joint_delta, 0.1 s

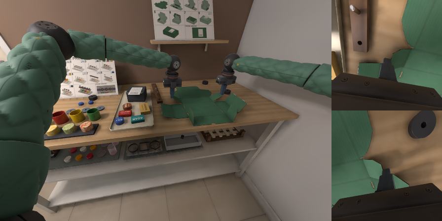R joints 102 36 -99 77 -81 90 -158, 936 -231 891, 0 -1 -100, 33 -94 1, 0. L joints 118 31 -119 96 112 -76 75, 817 112 891, 0 1 -100, 33 -94 -1, 0. Torso joints 460. Base. Camera 149 17 1237, 81 17 -57, 20 -98 0

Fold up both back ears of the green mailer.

R496502502493502500490500 L497510501507495504499500 B500500500
